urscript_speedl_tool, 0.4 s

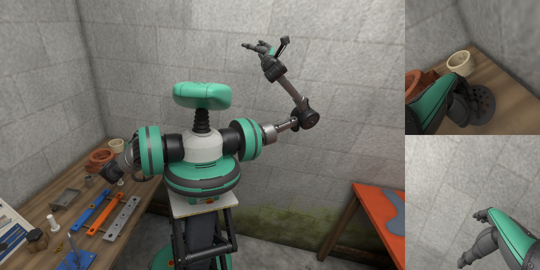R 222 99 954, -67 -25 70, 73 -3 68, 96, tips 15 -12 123, 21 106 124, 4 106 125, -13 107 122, -28 104 102. L -427 848 1166, 9 97 23, 94 -1 -33, 7, tips 17 -30 107, 18 -60 108, 6 -44 74, -10 -40 66, -21 -39 60. Base. Camera 871, 3 51 86, 100 -5 0

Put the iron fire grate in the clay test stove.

speedl(in_tool([0.000, 0.000, 0.000, 0.00, 0.00, 0.00]), a=5) # right
rq_move(0) # right
set_thumb([0.000, 0.000, 0.000]) # right
set_index([0.000, 0.000, 0.000]) # right
set_middle([0.000, 0.000, 0.000]) # right
set_ring([0.000, 0.000, 0.000]) # right
set_little([0.000, 0.000, 0.000]) # right
speedl(in_tool([0.000, 0.000, 0.000, 0.00, 0.00, 0.00]), a=5) # left
rq_move(246) # left
set_thumb([0.000, -0.013, -0.005]) # left
set_index([0.000, 0.015, -0.006]) # left
set_middle([0.000, 0.000, 0.000]) # left
set_ring([0.000, -0.003, -0.002]) # left
set_little([-0.001, 0.000, -0.003]) # left
set_base([0.000, 0.000, 0.000])
